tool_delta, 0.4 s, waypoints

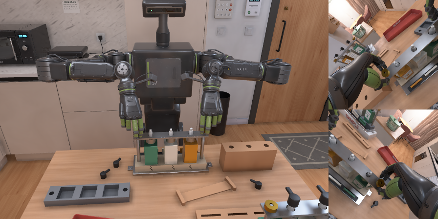R -101 485 738, 0 100 1, 27 1 -96, 30, tips 15 25 124, 24 70 126, 6 69 125, -10 40 66, -21 39 59. L 153 484 760, 0 100 0, 13 0 99, 30, tips 15 -24 124, 24 -69 125, 6 -69 125, -10 -40 66, -22 -39 60. Base. Camera 664, 0 47 88, 100 0 0

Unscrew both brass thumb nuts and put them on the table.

R500501500500500500491t500505499i500496499m500496499r500500501l501500500 L500499500500500500492t500495500i499503500m500502500r500500500l500500500 B500500500
